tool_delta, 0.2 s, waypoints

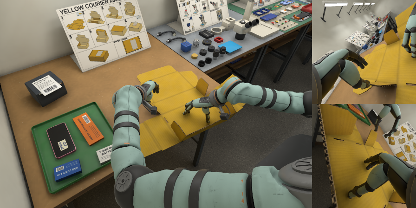R 163 633 541, -2 100 2, -90 -3 44, 79, tips 13 -9 103, 18 90 104, 0 77 106. L -6 564 586, 24 91 34, -30 40 -86, 36, tips -1 -13 102, 18 -61 105, 4 -61 105. Base. Camera 647, 0 72 69, 100 0 0

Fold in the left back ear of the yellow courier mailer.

R500499508503500500501t500498500i500500500m504508501 L518487534504505502483t519494502i500499500m499501500 B500500500
